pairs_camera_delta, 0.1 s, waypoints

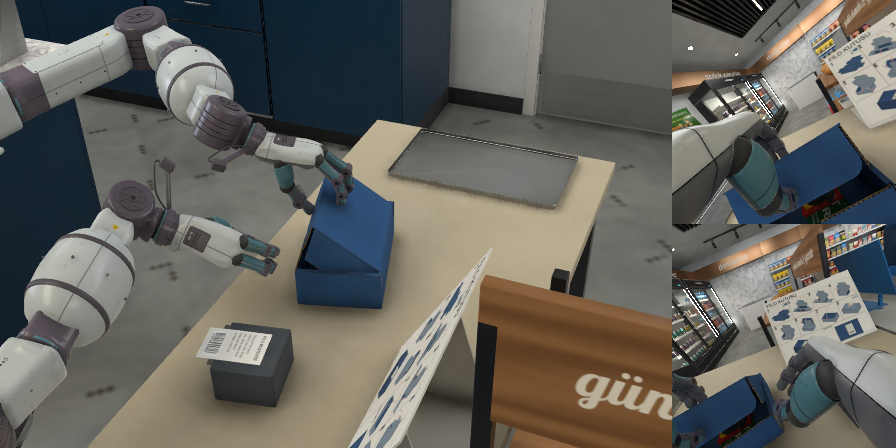R -132 47 1562, 62 19 77, 66 40 -63, 16, tips 22 40 154, 30 76 155, 6 76 154. L -23 -46 1693, 44 76 48, -89 30 34, 50, tips 21 -22 153, 30 -91 154, 6 -94 154. Base. Camera 1084, -4 -82 -57

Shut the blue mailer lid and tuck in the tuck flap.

R: position x=+1 y=+1 z=+1 grip=+1 thumb thumb_x=+0 thumb_y=+0 thumb_z=+0 middle middle_x=+0 middle_y=+0 middle_z=+0 | L: position x=-4 y=+15 z=+11 rotation rx=-1.3 ry=+5.8 rz=-7.3 grip=-6 thumb thumb_x=+1 thumb_y=-3 thumb_z=+0 index index_x=+0 index_y=+2 index_z=+0 middle middle_x=+0 middle_y=+1 middle_z=+0 | base forward=+0 left=+1 turn_left=+0.0
